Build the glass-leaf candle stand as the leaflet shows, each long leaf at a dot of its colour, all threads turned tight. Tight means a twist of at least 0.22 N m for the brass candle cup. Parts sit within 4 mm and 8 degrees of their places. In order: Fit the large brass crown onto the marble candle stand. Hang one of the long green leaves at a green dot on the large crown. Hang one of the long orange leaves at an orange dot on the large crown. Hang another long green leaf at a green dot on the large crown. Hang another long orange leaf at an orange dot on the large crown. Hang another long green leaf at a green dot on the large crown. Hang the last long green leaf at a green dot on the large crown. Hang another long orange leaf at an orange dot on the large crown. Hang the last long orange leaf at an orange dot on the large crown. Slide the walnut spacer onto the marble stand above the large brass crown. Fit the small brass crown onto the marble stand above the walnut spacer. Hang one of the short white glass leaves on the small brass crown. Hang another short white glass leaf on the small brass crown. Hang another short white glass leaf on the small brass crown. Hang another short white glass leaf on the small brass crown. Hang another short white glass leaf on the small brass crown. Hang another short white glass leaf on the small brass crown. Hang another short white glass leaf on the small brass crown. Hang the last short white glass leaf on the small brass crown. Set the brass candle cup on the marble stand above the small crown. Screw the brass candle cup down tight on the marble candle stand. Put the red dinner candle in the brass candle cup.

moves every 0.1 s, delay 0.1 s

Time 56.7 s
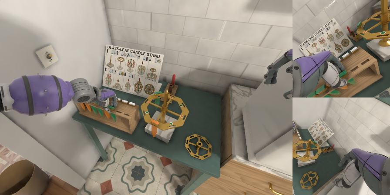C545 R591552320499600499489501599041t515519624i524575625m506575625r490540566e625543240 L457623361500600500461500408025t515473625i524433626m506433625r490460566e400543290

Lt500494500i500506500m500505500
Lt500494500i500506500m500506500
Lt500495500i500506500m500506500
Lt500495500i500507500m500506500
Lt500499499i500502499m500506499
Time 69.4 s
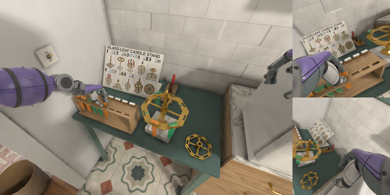C545 R591552320499600499489500599041t515519624i524575625m506575625r490540566e625543240 L447614366523597491461501408008t515466624i524443626m507443625r490459558e397536289

L500454500
L500452500
L503453501t501489497i499505498r500499499
L510458502t501491497e499482499
L519466502499501500500r500499499
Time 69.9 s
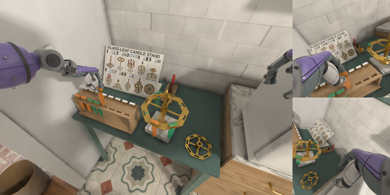C545 R591552320499600499489501599041t515519624i524575625m506575625r490540566e625543240 L448591366523597491461501408008t515466624i523444626m507443625r490457556e394526285

L531474503
L540481505500502500500i499504498
L546486505500502500500
L549488505500502500500e525489523
L550488505500502500500e528488523
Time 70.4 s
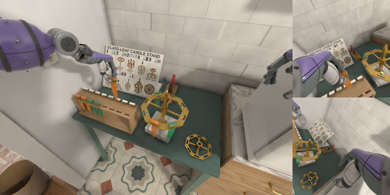C545 R591552320500600499489501599041t515519624i524575625m506575625r490540566e625543240 L470581369522597490458500409008t515466624i523443625m507444625r490457555e403520295

L549489506500502500500e530490522
L550491506500502500500e532492521
L550494505500502500500e534495520
L551496505501502500500e536496519
L552497505501503500500e539498518
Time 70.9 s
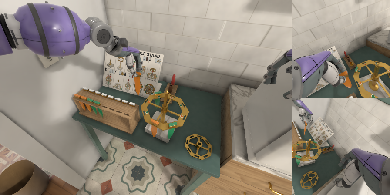C545 R591552320500600499489501599041t515519624i524575625m506575625r490540566e625543240 L498576372522597489455500411008t515466624i523443625m507444625r490457555e421516306

L550500505e540501516
L551499506500502499500e543501513
L551500506500502499500t501489497i499505498
L549501505501502500500t502488496i499506498m499506497
L543504504501502500500t502487496i499507498m499507497
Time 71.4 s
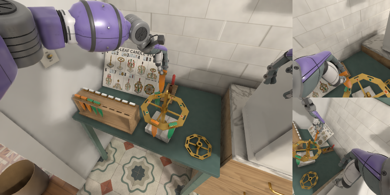C545 R591553320500600499489501599041t515519624i524575625m506575625r490540566e625543240 L525577375521597487451499413008t515466624i523443625m506444625r490457555e445518313

L533506504
L521509502t501489497i499506498m500505498
L510511501t501491497i499505498
L504508501m500504498
L501505500
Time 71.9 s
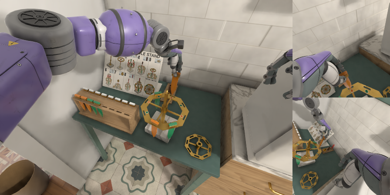C545 R591552320499600499489501599041t515519624i524575625m506575625r490540566e625543240 L536581376521597488450500413008t515466624i523443625m506444625r490457555e456522314

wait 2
L500500500
hold
L500500500500501500500
L500501501
L501502501501501500500
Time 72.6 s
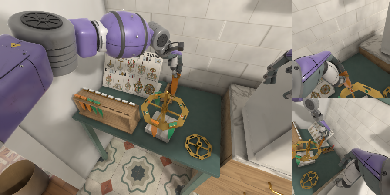C545 R591552320499600499489501599041t515519624i524575625m506575625r490540566e625543240 L536582376521597488449500414008t515466624i523443625m506444625r490457555e456523314

L502502501502502499500
L501503501503503499500
L500505501
L500506500501501500500
L501505500
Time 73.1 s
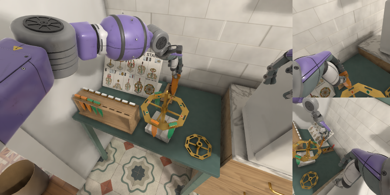C545 R591552320499600499489501599041t515519624i524575625m506575625r490540566e625543240 L536584377522597490447503416008t515466624i523443625m506444625r490457555e455525314

L500505500
L500504500
L500503500e500499500
Le501498500
Lt500491498
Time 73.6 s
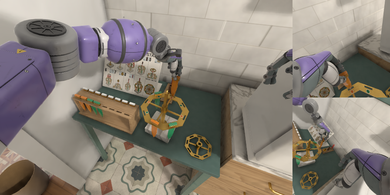C545 R591552320499600499489501599041t515519624i524575625m506575625r490540566e625543240 L536586377521597491446504416008t515466624i523443625m506444625r490457555e456525314

L500499500
hold
hold
hold
L500502500
L500507500
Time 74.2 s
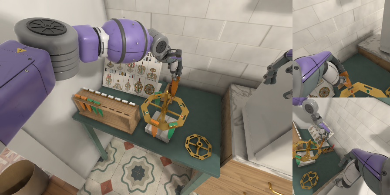C545 R591552320499600499489501599041t515519624i524575625m506575625r490540566e625543240 L536586377521597491446504416008t515467624i523444625m506444625r490457555e456525314

L500515500500499500500
L500522500
L500529500
L500534500500499501500e508517499
L500537500e510519498
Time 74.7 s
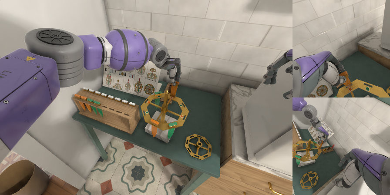C545 R591552320499600499489501599041t515519624i524575625m506575625r490540566e625543240 L536600377521597491447503415008t515467624i523444625m506444625r490457555e458533314

L500532500500500500500t501490497m500505498e509520497
L500527500e507518497
L500520500e506513498
L500513500
L500505500
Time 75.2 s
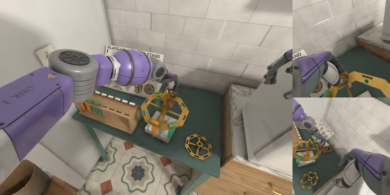C545 R591552320499600499489501599041t515519624i524575625m506575625r490540566e625543240 L536612376521597490447503415008t515466624i523444625m507444625r490457555e462541313

hold
hold
hold
L500501500t500495499i500502500m500502499
Lt500501500i500501500m500501500
Li500499500m500499500
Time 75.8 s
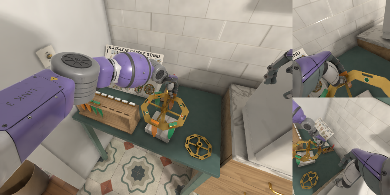C545 R591552320499600499489501599041t515519624i524575625m506575625r490540566e625543240 L536613377521597491447503415009t515467624i523443626m507443626r490457555e462541313

L501500500t500501500i500498500m500498500
Lt500501500i500497500m500497500
L500499500t500503500i500497500m500497500
L500495500t500507500i500492500m500491500r500501504
L499490500t500505500i500492500r500501505
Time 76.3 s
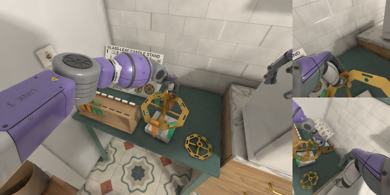C545 R591552320499600499489501599041t515519624i524575625m506575625r490540566e625543240 L536613377521597490447503415016t515470624i523440625m507439626r490457556e462541313

L496483500r500501505
L492478500m499498500r500501505
L481480499500499501500r500501505
L470486498500499502500r500501504
L459494497501498503500e464482500
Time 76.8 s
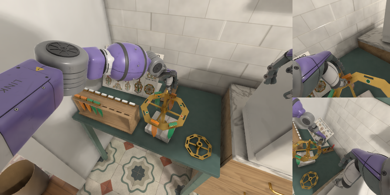C545 R591552320499600499489501599041t515519624i524575625m506575625r490540566e625543240 L530604376520598491448503414027t515474624i523432625m506432626r490459564e452533314

L451500497501498503500e460484497
L447503496501498503500e458489494
L445503496501498503500e459492491
L445504496500498504500e461493489
L446504496501498504500e463494488
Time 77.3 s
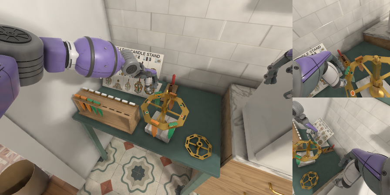C545 R591552320499600500489500599041t515519624i524575625m506575625r490540566e625543240 L503604375515599495452502413027t515474624i523432625m506432626r490460566e430526310

L447505496501498504500e465496486
L447503497501498503500e466496484
L447503496501498503500e468497483
L448505495500498504500e470499483
L447503497501498504500e472499482
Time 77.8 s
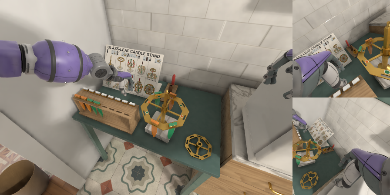C545 R591552320499600499489500599041t515519624i524575625m506575625r490540566e625543240 L470606372508600498455501410027t515474624i523432625m506432626r490460566e411525301

L447505496501498504500
L447502497501497503500e473506478
L449506496500498503500
L456510497501498503500
L467516498
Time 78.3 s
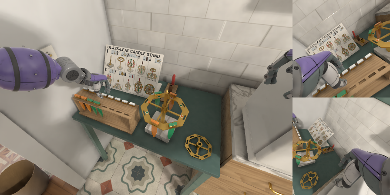C545 R591552320499600499489500599041t515519624i524575625m506575625r490540566e625543240 L445608370502600499459500409027t515474624i523432625m506432626r490460566e399527291

L480522499500499502500
L491526500
L498524500
L499520500
L500512500
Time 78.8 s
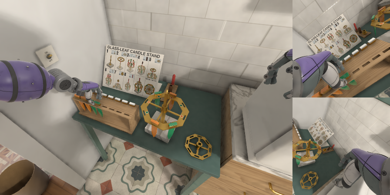C545 R591552320499600499489501599041t515519624i524575625m506575625r490540566e625543240 L437621369500600500460500408027t515474624i523432625m506432626r490460566e400533291

L500507500
hold
hold
hold
L499500500t500495500i500505500m500505500
L498500500t501495499i500502499m500503499
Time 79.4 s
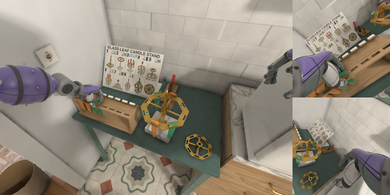C545 R591552320499600499489501599041t515519624i524575625m506575625r490540566e625543240 L437623370500600500460500408025t515473624i523433626m506433626r490460566e400534292

L498501500501500500500t500498500i500502500
Lt500496500i500504500m500505500
L500500500i500504500m500504500
Lt500496500i500505500m500505500
Lt500496500i500504500m500505500
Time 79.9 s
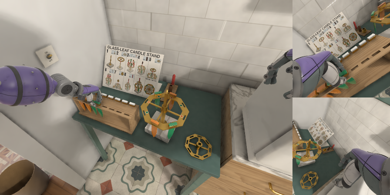C545 R591552320499600499489501599041t515519624i524575625m506575625r490540566e625543240 L436623370500600501460500408012t515467624i523440625m506440625r490460566e400534291

Lt500496500i500504500
Lt499500500i500505500m501500500
Lt500497499i500501500m500502499
Lt501491497i499503498m500504498r500500498
Lt502485495i499505497m499507497r500500497
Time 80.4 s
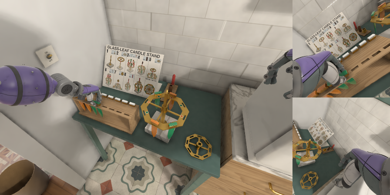C545 R591552320499600499489501599041t515519624i524575625m506575625r490540566e625543240 L436623370500600501460501408009t515466624i524442626m506442625r490460565e400534291

Li499506498
Lr500500497
L500497500i499507498m500507497r500500497
L500492500t501487496
L500481500r500499497e496489497
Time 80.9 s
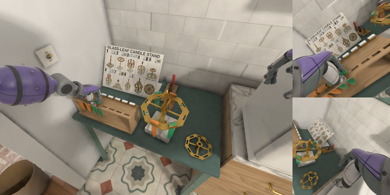C545 R591552320499600499489501599041t515519624i524575625m506575625r490540566e625543240 L436622370500600501460501408008t515465624i524442625m507442625r490460560e399534291

L501471499e493484495
L500460500e491481492
L500454499r500499498
L501449500
L503454498499502500500
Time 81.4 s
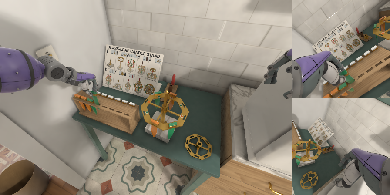C545 R591552320499600499489501599041t515519624i524575625m506575625r490540566e625543240 L436600370500600501460501408008t515465624i524442625m507442625r490458557e394524286

L510459497499505500500
L519465494499508500500
L530476490500512500500
L539484487500516500500e506491506
L544489485499518500500e510493511
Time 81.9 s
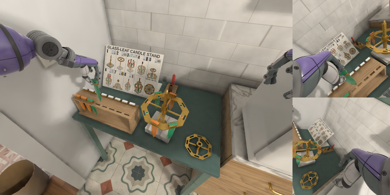C545 R591552320499600499489501599041t515519624i524575625m506575625r490540566e625543240 L449584365500600501443500418008t515465624i524442625m507442625r490458557e394519285

L546490484499518500500e511494512
L547491483500518500500e513494513
L546491484500519500500
L546491485500519499500
L546493484499518499500
